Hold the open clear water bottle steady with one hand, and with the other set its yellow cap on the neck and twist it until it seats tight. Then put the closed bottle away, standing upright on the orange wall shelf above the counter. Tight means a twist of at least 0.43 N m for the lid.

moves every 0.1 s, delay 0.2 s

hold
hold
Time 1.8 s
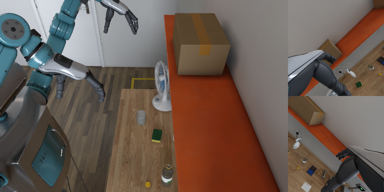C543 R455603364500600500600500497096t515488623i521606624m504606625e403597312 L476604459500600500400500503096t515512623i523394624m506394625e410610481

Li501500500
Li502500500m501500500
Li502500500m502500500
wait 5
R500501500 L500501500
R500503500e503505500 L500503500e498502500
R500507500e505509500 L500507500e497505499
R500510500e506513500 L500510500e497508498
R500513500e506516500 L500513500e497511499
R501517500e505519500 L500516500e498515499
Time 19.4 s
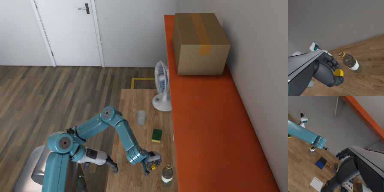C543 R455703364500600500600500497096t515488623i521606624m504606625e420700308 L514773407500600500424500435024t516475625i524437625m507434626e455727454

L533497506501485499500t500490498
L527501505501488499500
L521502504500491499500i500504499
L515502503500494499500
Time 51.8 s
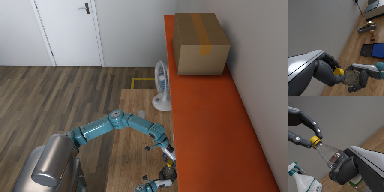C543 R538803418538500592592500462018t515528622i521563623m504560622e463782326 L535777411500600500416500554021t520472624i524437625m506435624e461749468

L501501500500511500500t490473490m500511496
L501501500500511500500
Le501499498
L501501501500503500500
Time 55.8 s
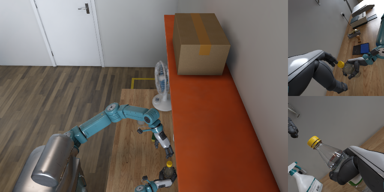C543 R537803418537500593593500463018t514528622i521562623m504560622e463781326 L522765424500600500430500571068t515495625i524411625m507411625e455746478

R495486500 L465504535500497500500
R492481500 L464504536500497501500
R485482500 L465505535500497501500
R477485500 L466505535500497501500
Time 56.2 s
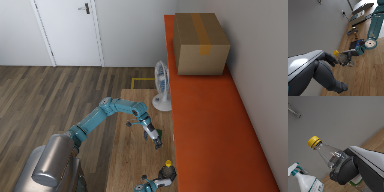C543 R536800418537500593593500463018t513529622i521562623m504560622e463780325 L508767439501600500426501567068t515495625i524411625m507411625e443750495

R469487500 L467504534500497501500
R464490500 L468503532500497501500
R462491500t504513497 L473503527500497501500
R462492501 L478503522
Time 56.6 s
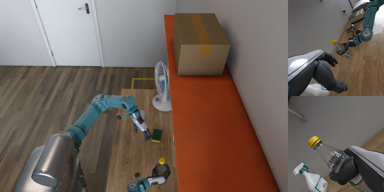C543 R525794418537500593593500463018t513529622i521562623m504560622e464775320 L493769454501600500423501563068t515495625i524411625m507411625e428755507

R469492501 L483502516500498500500
R478494500 L488501512
R488497500 L494501507
hold
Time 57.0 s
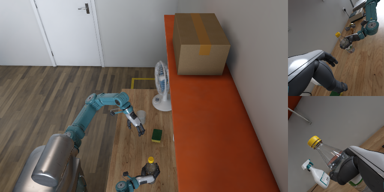C543 R511791418538500593593500462018t514528622i521562623m504560622e464772317 L485770463501600500421501561068t515495625i524411625m507411625e417758513

L500500500
hold
hold
hold
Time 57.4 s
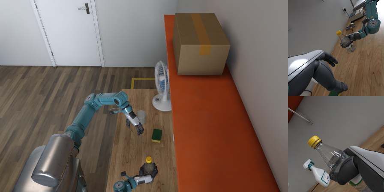C543 R509791418537500593593500463018t514528622i521562623m504560622e464772317 L484770464500600500421501561068t515495625i524411625m507411625e415759514

R500498500499500500500
R500495500 L499497500e500495499
R499492500t504513497e498491501 L499493500e500493499
R499488500e497488501 L499489500e501491499
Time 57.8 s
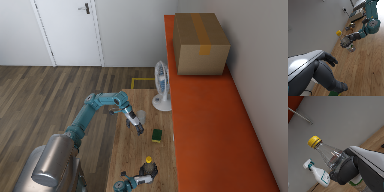C543 R509791418537500593593500463018t514528622i521562623m504560622e464772317 L484770464500600500421500561068t515495625i524411625m507411625e415759514

R499486500e496486501 L499487500e501488499
R500483500e495482501 L499483500e500485499
R499480500e494479501 L499480500e500482498
R499477500e494476501 L500478500e501480498
